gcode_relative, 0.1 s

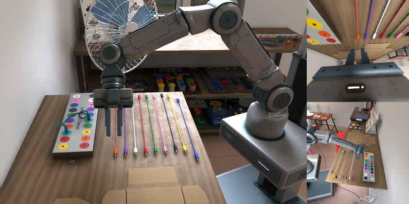R 680 15 69, 23 64 -73, -95 31 -3, 19. Camera 869 646 545, -38 -78 -50, -90 43 2

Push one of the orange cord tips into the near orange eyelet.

G91 G1 X0.3 Y0.7 Z-6.5
